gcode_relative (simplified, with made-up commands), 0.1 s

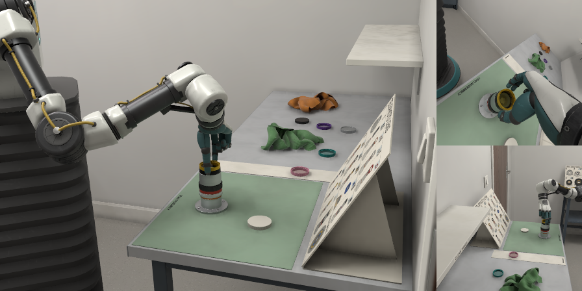R 443 -324 120, 0 0 -100, 36 93 0, 59, tips 15 10 124, 23 84 125, 6 84 125, -10 40 66, -22 39 59. Base. Camera 159 -1483 604, 24 91 -34, 96 -27 -3

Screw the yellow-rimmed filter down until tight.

G91 G1 X0.4 Y-0.3 Z-0.2 A-0.4 B0.0 C7.5 S59.4
